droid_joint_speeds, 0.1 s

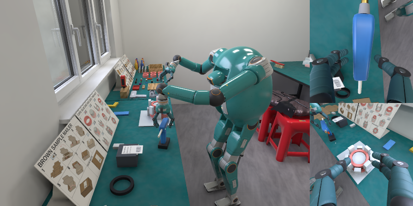R joints -6 56 29 125 84 -67 71, 402 -369 277, 66 45 -60, 57 -82 1, 50, tips 0 -34 146, 12 33 146, -12 33 146. L joints 72 28 -51 66 64 -96 15, 553 110 141, -1 1 -100, -87 50 1, 62, tips 0 40 145, 12 -39 147, -12 -39 147. Torso joints 484. Base. Camera 865 1182 761, -22 -90 -39, -97 25 -4

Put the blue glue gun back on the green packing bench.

[0.00, 0.00, 0.00, 0.00, 0.00, 0.00, 0.00, 0.60, 0.000, 0.000, 0.000, 0.000, 0.000, 0.000, 0.000, 0.000, 0.000, 0.00, 0.00, 0.00, 0.00, 0.00, 0.00, 0.00, 0.59, 0.000, -0.017, 0.000, 0.000, 0.000, 0.000, 0.000, 0.012, 0.000, 0.000, 0.000, 0.000, 0.00]
